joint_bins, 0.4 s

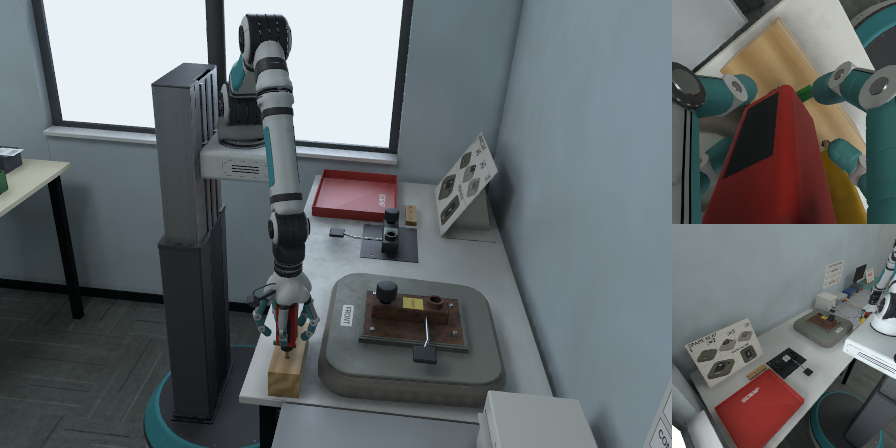R joints 68 46 103 -1 29 -156, 256 -488 149, 0 -2 -100, 2 100 -2, 68, tips 0 -42 146, 40 -12 146, 24 34 146, -25 34 146, -40 -13 147. Torso joints 826. Base. Camera 404 -1528 948, -4 89 -45, 100 8 5

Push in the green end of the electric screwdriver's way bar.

128 94 135 128 155 128 111 128 128 128 128 128 128 128 128 128 128 128 128 128 128 128 128 128 128 128
